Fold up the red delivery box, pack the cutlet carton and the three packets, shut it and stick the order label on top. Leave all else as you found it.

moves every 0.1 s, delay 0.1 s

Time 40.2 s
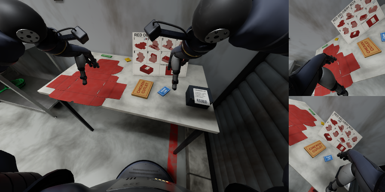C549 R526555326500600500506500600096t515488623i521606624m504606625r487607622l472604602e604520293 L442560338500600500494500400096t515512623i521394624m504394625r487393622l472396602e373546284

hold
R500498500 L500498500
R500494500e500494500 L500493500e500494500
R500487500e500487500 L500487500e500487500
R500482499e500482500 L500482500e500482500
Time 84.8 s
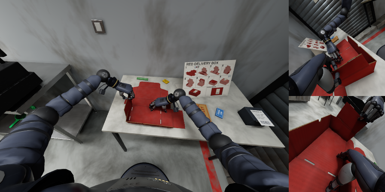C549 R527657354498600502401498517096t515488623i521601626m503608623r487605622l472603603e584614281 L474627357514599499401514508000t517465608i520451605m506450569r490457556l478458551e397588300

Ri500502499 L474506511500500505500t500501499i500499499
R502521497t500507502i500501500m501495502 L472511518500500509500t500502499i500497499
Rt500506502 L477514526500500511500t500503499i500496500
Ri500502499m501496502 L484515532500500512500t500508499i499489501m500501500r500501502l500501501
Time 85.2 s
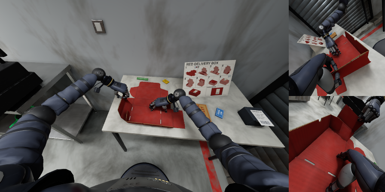C549 R527657354498600502402498517096t515487623i521601626m503608623r487605622l472603603e584614281 L462629362505600500400505508002t517467607i520448604m506450569r490457556l478458551e396586300

Rt500504501 L492512537500500510500t499514499i498482502m500504503r500502506l501502505
L498511539502499507500i497482502m500505503r500501504l500501503
Ri500501500 L503521533512497504500t499508500m500504503r501503504l501502505
L507533524520495501500t500502500i499494501m500503502r500502504l500500503
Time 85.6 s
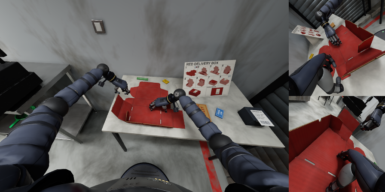C549 R526657354498600502402498517096t515488623i521602625m503608623r487605622l472603603e584614281 L459634377493600504400492506023t517480606i518429607m506454572r490458561l478459554e406583309

Rt500503501 L505538512515496497500i499498501r500501505e493519486
L502536505506498494500l500500502
Ri500502499 L500535503501499492500
L500533502500500491500
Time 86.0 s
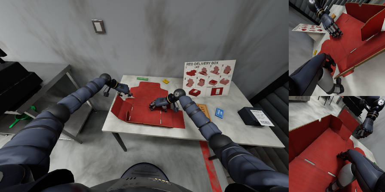C549 R527657354498600502402498517096t515487623i521602626m503608623r487605622l472603603e584614281 L461649381497598521400497500025t517481606i516426608m506456574r490460566l478460558e406589305

L499528502500500492500l501500501
L498523502500500493500
L501517502
L503512502500500499500l500501501
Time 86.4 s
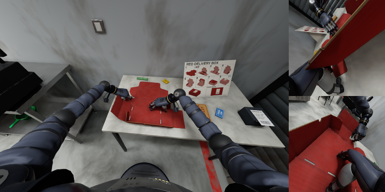C549 R527657354498600502402498517096t515487623i521602625m503608623r487605622l472603603e584614281 L461659381509597521400509500024t517481606i516426608m506456574r490460566l479460559e410596303

L506506502
L508503502
L511502501
L512502501
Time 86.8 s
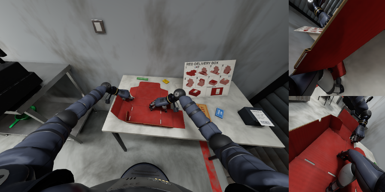C549 R527657354498600502402498517096t515487623i521602625m503608623r487605622l472603603e584614281 L464661381509597521400509501025t517481606i516426608m506456574r490460566l478461560e412597303

L510503501
hold
Lt500497499
Lt500496499
R502521497 L508503501t500495498
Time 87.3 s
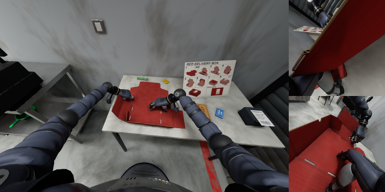C549 R527657354498600502402498517096t515487623i521602625m503608623r487605622l472603603e584614281 L465661381508597521400508500027t516484607i516426608m506456574r490460566l478461560e413597303

L509502502t501495498
L509500502t501494497
L510497502500500497500t501493497
L510494501500500495500
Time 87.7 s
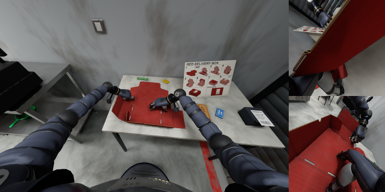C549 R527657354498600502402498517096t515487623i521602625m503608623r487605622l472603603e584614281 L465660381508597521400508500028t517484608i516426608m506456574r490460566l478461560e413597303

L511491501499501493500t500492496
L513488500499501491500t501492495
L515486500499500489500t501491495
L517486499499500488500t502492495
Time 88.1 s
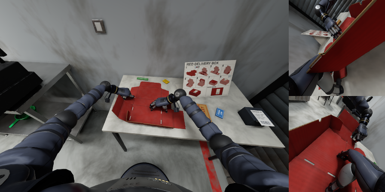C549 R527657354498600502402498517096t516486622i521602625m503607623r487605622l472603603e585614281 L466655381518596521402519501026t515482607i516426608m506456574r490460566l478461560e412598302

L521486498499500486500t503493496e500505496
L524488498499501485500
R501521498 L527494497499501486500
L527499497499500488500t504501501
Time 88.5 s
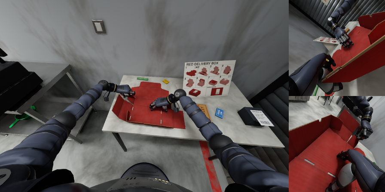C549 R527657354498600503402497518096t515486622i521602625m503607623r487605622l472603603e584614281 L473645381537590521407538501017t516473602i516426608m506456574r490460566l478461560e410599301

L527503497499500492500t504504503
R500521498 L527507498t505506503
L526504503500499500500t502506503
R501521497 L523505505500499502500t500505503
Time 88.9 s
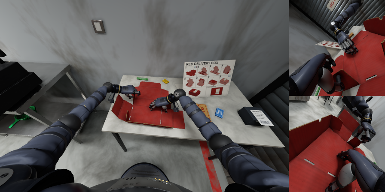C549 R527657354498600502402498517096t516486622i521602625m503607623r487605622l472603603e584614281 L484644379545587521411546501021t520477604i516426608m506456574r490460566l478461560e414602300

L518506505500500503500t499504502
L512507503t499503501
L507505502499500501500t499502501
Lt498501501
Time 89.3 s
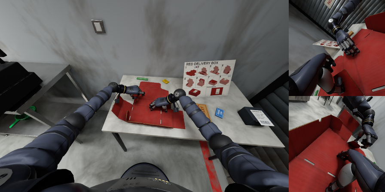C549 R527657354498600502402498517096t516486622i521602625m503607623r487605622l472603603e584614281 L491646379542588521410543501026t519482606i516426608m506456574r490460566l478461560e418603302

Lt499500500
L499503503500500500500t499499500
Lt500499500
L502504503t501499500
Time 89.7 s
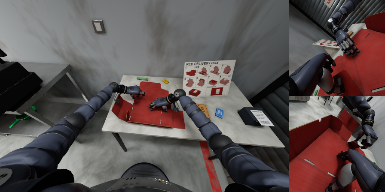C549 R527657354498600502402498517096t516486622i521602625m503607623r487605622l472603603e584614281 L491646379541589521409542501026t518482607i516426608m506456574r490460566l478461560e419603302

L511510502500501503500
L520517502500502506500t501499499
R501521497 L519520502499501506500e515498507
L513520502499500504500t500499499e511499504
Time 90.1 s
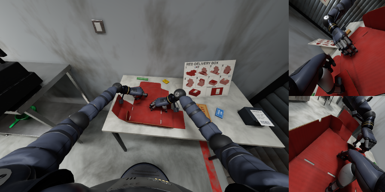C549 R527657354498600502402497517096t516486622i521602625m503607623r487605622l472603603e584614281 L497650379537591520407537502025t519481606i516426608m506456574r490460566l478461560e422603303

L507516501500500502500
L503511502500500501500
L501507502
hold
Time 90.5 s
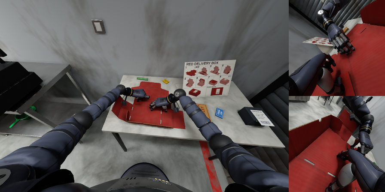C549 R527657354498600502402498517096t516486622i521602625m503607623r487605622l472603603e584614281 L499656378534592520406534502024t519480606i516426608m506456574r490460566l478461560e426603305

L500501503
L498498503t501500501
L494491503500500502500
L489485504500500504500
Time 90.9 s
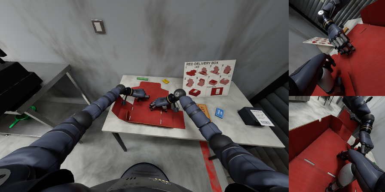C549 R527657354498600502402498517096t516486622i521602625m503607623r487605622l472603603e584614281 L499654378533592520406534502024t519480606i516426608m506456574r490460566l478461560e426603305

L483483506500500506500t501501500
R501519497 L478486506499500508500t499501500
R501509498 L472490507499500509500t497500500
R501495498 L471491507500500508500
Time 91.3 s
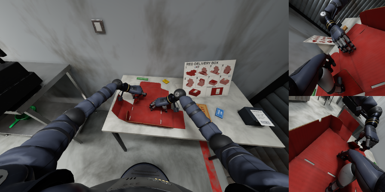C549 R527657354498600502402498517096t515487623i521602625m503607623r487605622l472603603e584614281 L490647379524595521403524502025t519481606i516426608m506456574r490460566l478461560e419598306

R505474497498502497500 L481482505500500505500
R510455495500507499500 L494471499t498504501i499496500
R516460484502517503500t500499500 L502469490497500503500t498510509i499487512e489484504
R519475474503525505500 L504476484495501505500t499513515i499486516e491484504
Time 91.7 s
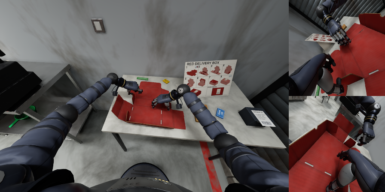C549 R530644351500600501403500525096t515490624i521604625m504604625r487605622l472603603e588612279 L483638379517596520402517502028t516483607i516424609m506456574r490460566l478461560e413593305

R513489481502518504500m500501500 L503488488t499511514
L501498496498501501500
L498502501499500500500i500500501
hold
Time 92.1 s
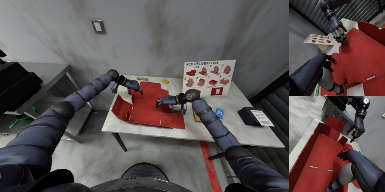C549 R534640345496600504411494545096t515489623i521604625m504605625r487605622l472603603e596615268 L484633375513598515401513503047t515496623i515411624m506456574r490460566l478461560e410589307

hold
hold
R510492486502513503500 L504494484496501504500
R518485474504525506500 L506489471492502508500
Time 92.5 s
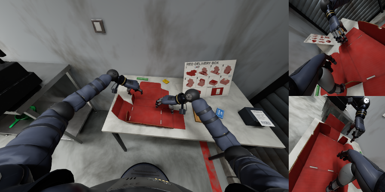C549 R535639344495600504412494547096t515489623i521604625m504605625r487605622l472603603e596615268 L484633374513598515401512502047t515496623i515411624m506456574r490460566l478461560e410589306

R521482467505529507500 L507487465490503509500
R520483469504528506500e508509448 L506489467490503508500
R512490482502518504500 L503494481494502505500
R503497496
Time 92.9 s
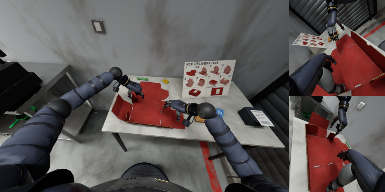C549 R543632332489598514439482578096t515489623i521604625m504605625r487605622l472603603e602618247 L486628361500600501400500506047t515496623i515411624m506456574r490460566l478461560e408585308

hold
hold
R500501499
hold
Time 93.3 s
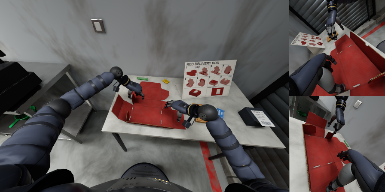C549 R543632331489598514441482579096t515489623i521604625m504605625r487605622l472603603e602619243 L486628360500600500400500506047t515496623i515411624m506456574r490460566l478461560e408585307

L500499499
L500499498
L501499497
L501499498
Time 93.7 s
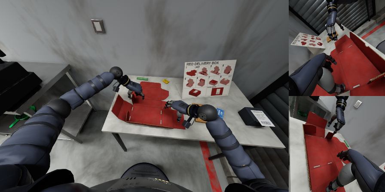C549 R543632331489598514441482579096t515489623i521604625m504605625r487605622l472603603e602619244 L486628359500600500400500506047t515496623i515411624m506456574r490460566l478461560e408585307

hold
hold
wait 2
Lt500503501i501496501m500500508r500501503
Lt500509501i503491501m499494527r500502518l501502510
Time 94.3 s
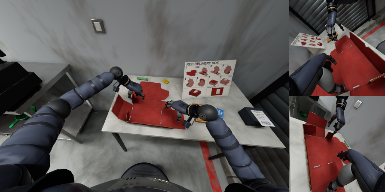C549 R543632331489598514441482579096t515489623i521604625m504605625r487605622l472603603e602619244 L486628359500600500400500506047t515496623i515411624m506456574r490460566l478461560e408585307

Lt500513501i505486501m498468546r498482545l500495533
Lt500513499i505488499m498446540r498450552l496466547
Lm499451522r498438534l491436531
Lm500471504r500453510l493446510
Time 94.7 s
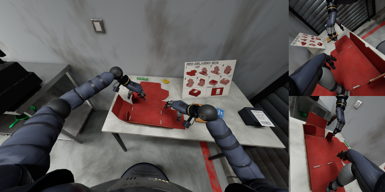C549 R543632331489598514441482579096t515489623i521604625m504605625r487605622l472603603e602619244 L486628359500600500400500506089t515511623i520395624m504417624r488430620l476444605e408585307

Lm500485500r500478499l498468494
Lr500490498l500488495
Lm500495500
Rm500499500
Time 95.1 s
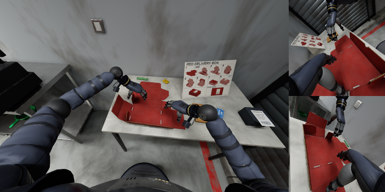C549 R543632331489598514441482579096t515489623i521604625m504605625r487605622l472603603e602619244 L486628359500600500400500506096t515512623i521394624m504395625r488395622l472397603e408585307

Ri498501500m500487500r500495501 Lr500499500
Ri496501500m500462490r500473498l501486506 Ll500498499
Rt500499500i495501500m501446467r501442476l505454501
Ri496501499m502456452r502444450l507438477
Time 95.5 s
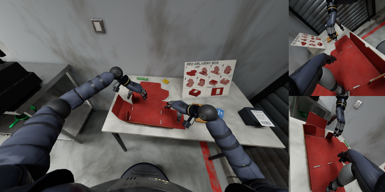C549 R543632331489598514441482579087t515489623i518605624m504577620r487586622l472595607e602619244 L486628359500600500400500506096t515512623i521394624m504394625r488393621l472397603e408585307

Rm502479462r506468450l506454453
Rr502493470l504484460
Rm500499495r500499493l501500481
Rr500500496l501501493
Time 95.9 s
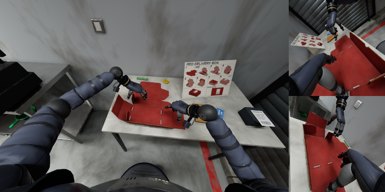C549 R543632331489598514441482579070t515488623i515602625m506544576r490540569l478538565e602619244 L486628359500600500400500506096t515512623i521394624m504394625r488393621l472395602e408585307

hold
Rt500504501i500498500 Lt500498501i500503501m500502500r500502500l500501501
R497501495501506500500t500509501i500490500 L503504495t500495501i500509501m500505500r500505500l500503502
R493503488503514501500 L507510490500502501500i500508501m500505500r500505500
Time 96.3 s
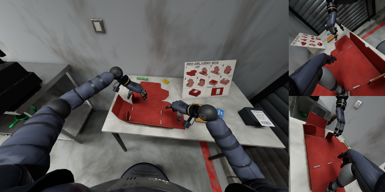C549 R543632331490598515442482579066t515490624i515599626m506544575r490540566l479539560e602619244 L486628359500600500400500506096t515512623i521396624m504395625r488394622l472396603e408585307

R490504484505518501500t500506500i500497499 L509513486500503501500t500493501m500505500r500505500l500503501
R490504484505519501500t500505500i500499500 L510513485500504501500t500497501i500501500m500501500r500505500l501504502
R491504484505519501500t500504501i500496501m500500499 L508516490t500490502i500506501m500502500
R491504484505519501500t500502500i500499500 L504519495t500498500i500500501m500503500l500499500
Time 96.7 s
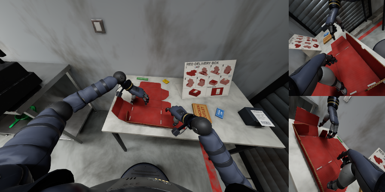C549 R539634325493597523466476591054t515499624i515593626m506544575r490540566l479539560e592625233 L490633353499600500401498510089t515505625i521403625m504400625r488401621l472401605e409588307

R491504484505519501500t500504500i500497500 L501521498t500495502i500503501l500501500
R491504485505520501500t500510500i500492500m500500498r500501498l500501498 L500521499t501488502i500507501m500505501
R492507486504518501500t499500500i500501500m500500499r500500499l500500499e460502467 L500522499t500507498i500498499m500501500
R494511488504515501500t500497500m500500501r500500501e477498474 L500522500t500504499i500497499m500501500
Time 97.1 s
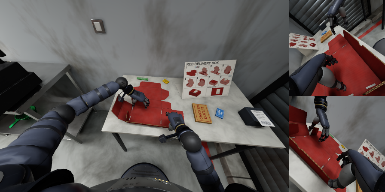C549 R536636318498595532494468595044t515506625i515586626m506544573r490540565l479539559e574630216 L491643352498600500401498511073t515495627i521409627m504404626r488402621l473404607e410591305

R500521494503510500500l500500501e499496484 L500523501t500497500i500501500m500502500e504506499
R506532501e512495491 L501526501t500502499i500498500m500498500
R512526508e515497501 L501523501t500505499m500498500
R517511514e515500511 L500519500t500506498i500496499
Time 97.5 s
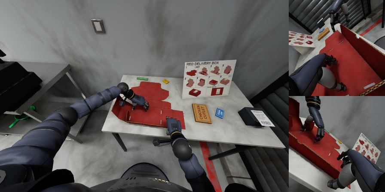C549 R536646317502594534505466594051t515502625i515591626m506544574r490540566l479539560e571628208 L491653352498600500401498511079t515499626i521406626m504404626r488402621l473405607e412595304

R516501521e514502520 L499517500
R513500527500499500500e512503527 L499518499
R507500531499497500500 L498520499
R501501534499495500500 L498519499499501503500i500499500m499497501
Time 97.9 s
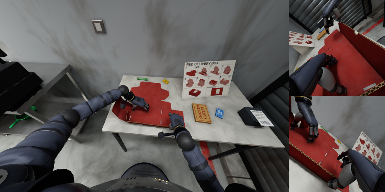C549 R543647328501594535504465594051t515501625i515591626m506544574r490540566l479539560e577629217 L492657354501600501401501510085t515504624i521404625m505405624r488402621l473405607e414597304

R494501535500494500500
R487501533500494500500t500502500 Li500498500m499496502
R480502529496494500500t500503500 Lt499498501m499495502
R475504525490494499500t500504500
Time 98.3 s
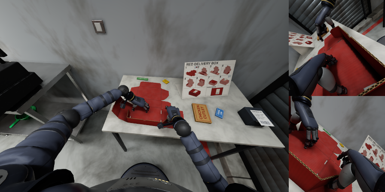C549 R539647341499594534496466594053t515499624i515591626m506544574r490540566l479539560e578631232 L492657354501600501401501511085t516505624i521404625m504405624r488402621l473405607e414597304

R471506520485494499500e488499547 Li500497500m499494502
R469508514481494499500e488495549
R469509506480494498500t501503501e491491548 Lt498497500m498493502
R470509500480494497500e495488545 Lm498492503
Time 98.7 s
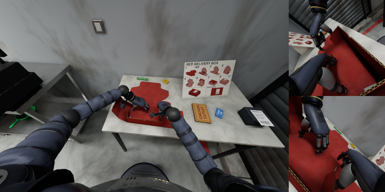C549 R526650346498599510486490598050t514502624i515592626m506544574r490540566l479539560e573630252 L492657354501600502401501511086t516505625i521401626m505406624r488402621l473405607e414597304

R480507498485496497500e498490532 Li500501500m498491503
Rt501500500
R500502502 Lm498490502
Rt501499500 Lt498497500
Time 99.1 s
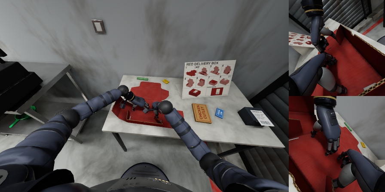C549 R519651344502600494481506598049t514504625i515592626m506544574r490540566l479539560e572626265 L492657354502600502401502511086t516504624i521402626m504405625r488402621l473405607e414597304

Rt501498500 Lm498490502
R500502503 Lm498489502
R500502504t501498500 Lt498496501m497489502
R500503505t501498499 Lt497496501m497489502
R501504505 Lm497488502
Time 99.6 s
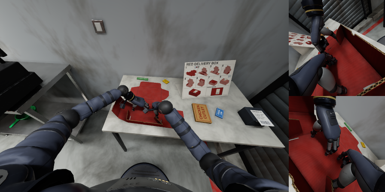C549 R519651345502600494481506598050t515503625i515592626m506544574r490540566l479539560e572626265 L492657354502600502401502511085t516504624i521402626m504404625r488402621l473405607e414597304

Lm497488501
hold
Lm497487501
hold
R497503501497499500500e500498504
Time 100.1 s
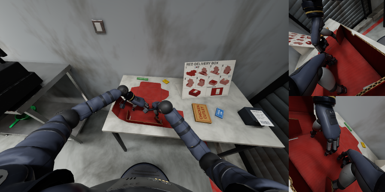C549 R519652345501600494481506598051t515502624i515592626m506544574r490540566l479539560e572626266 L492657354502600502401502511085t515503625i521402626m504404626r488402621l473405607e414597304

R490505495493497499500e501494512 Lm497486500
R487506492491496498500e500494514
R490505493494497499500t502499501e498497508 Lt497498500
R494503495497498500500 Lm497486500
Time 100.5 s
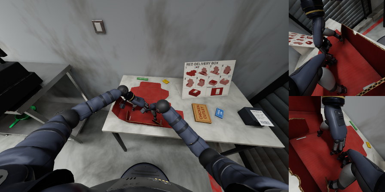C549 R515653341504599485477515596051t515502624i515592626m506544574r490540566l479539560e572625269 L492657354502600502401501511085t515503625i521402626m504404625r488402621l473405607e414597304

Lm497486500
R499502502499500500500t501499500 Lm497486500
hold
R504500507502501501500 Lm497485500
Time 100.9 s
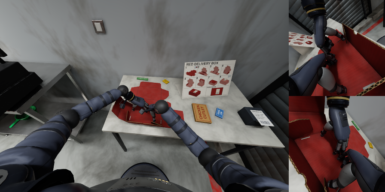C549 R514653340504599484477517596051t516502625i515591626m506544574r490540566l479539560e572625270 L492657354501600502401501511085t515503624i521402626m504404625r488402621l473405607e414597304

R512495515507503502500t500499500 Lt497499500
R521490519513505503500e510504486
R528486517517506503500 Lm497485500
R535484507520508503500
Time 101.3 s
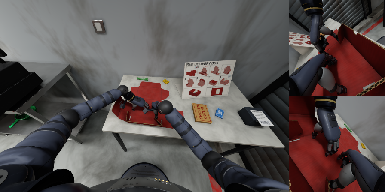C549 R520650345500600498481502598052t516501625i515591626m506544574r490540566l479539560e575625267 L492657354501600502401501511085t515503624i521402626m504403625r488402621l473404607e414597304

R540483494523512503500t499501500 Lt497500500
R535486479519512502500 Lm497484500
R519493463510506501500
R501500459
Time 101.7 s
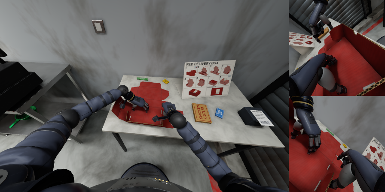C549 R534642340499596527497473596051t515501625i515592626m506544574r490540566l479539560e585628249 L491657354501600502401501511085t515503625i521402626m504403625r488402621l473404607e414597304

R486503465
R478503480
R475502499 Lt499497500i500501500m500497500
R481502512 Lt500491502i500504501m501505501
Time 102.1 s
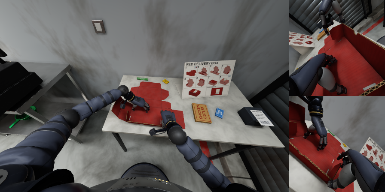C549 R528642326499596529497471596051t514501625i515592626m506544574r490540566l479539560e584629235 L492657354501600502401501511090t515504624i521402626m502395625r488402621l473404607e414597304

R492502518 Lt500484502i500507501m502509501
R501502515t501501500 Lt500480501i500509501m501510501
R504502509 Lt500477501i499510501m501511501
R511502502e512496498 Lt500477501
